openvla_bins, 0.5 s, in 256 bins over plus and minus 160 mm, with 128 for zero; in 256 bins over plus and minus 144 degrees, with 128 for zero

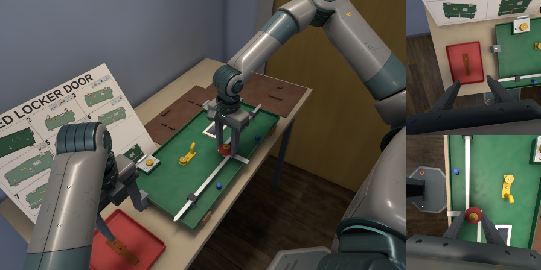R 82 39 886, 4 73 69, -73 -45 52, 50. L -186 202 611, 5 72 69, 58 -58 57, 80. Camera 686, -5 -73 -69

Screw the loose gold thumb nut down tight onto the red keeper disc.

136 106 109 128 125 125 100 128 128 128 128 128 128 159
